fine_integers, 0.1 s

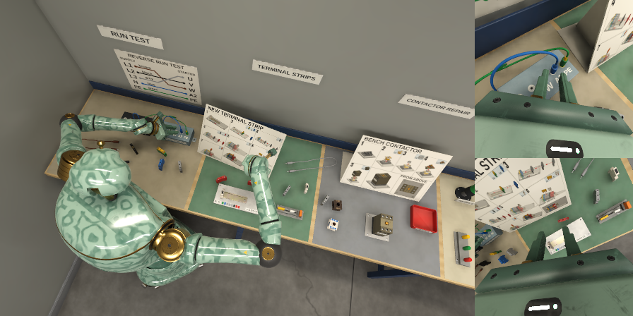R 489 -293 314, 36 13 -93, 3 -99 -13, 34. L 500 212 99, 64 -36 -68, -49 -87 0, 21. Base. Camera 44 -457 1415, 36 21 -91, 58 -82 4
48942,-29264,31368,-29586,-121,-5477,3396,49996,21162,9907,26129,-6917,11478,2149,0,0,0

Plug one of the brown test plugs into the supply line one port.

48948,-29268,31356,-29588,-119,-5474,3396,47788,22895,12872,26504,-5899,10615,2149,7,-5,0
